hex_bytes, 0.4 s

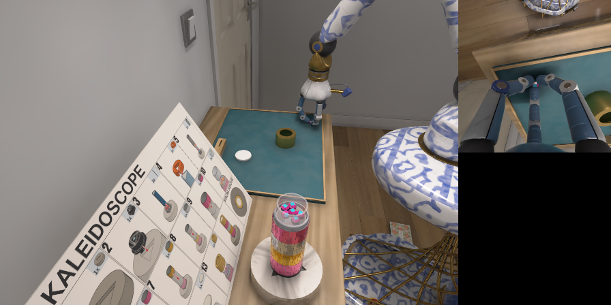R 248 522 839, 0 100 0, -81 0 -59, 8, tips 0 -10 146, 10 6 146, -12 7 146. Base. Camera 1364, -3 61 79, 100 5 0

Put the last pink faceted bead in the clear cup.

8748AF6D7800800800FFF800800800800800800800800800800800800
